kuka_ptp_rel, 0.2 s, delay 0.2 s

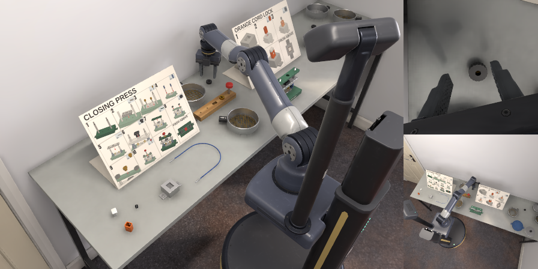R joints 17 71 22 0 87 -137, 702 -197 45, 0 -1 -100, -87 -50 0, 54. Torso joints 436. Base. Camera -281 839 1060, 50 -50 -71, -71 -71 0

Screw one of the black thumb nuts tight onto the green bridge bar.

PTP_REL {A1 -0.12, A2 -1.70, A3 5.57, A4 0.00, A5 -3.85, A6 0.14}
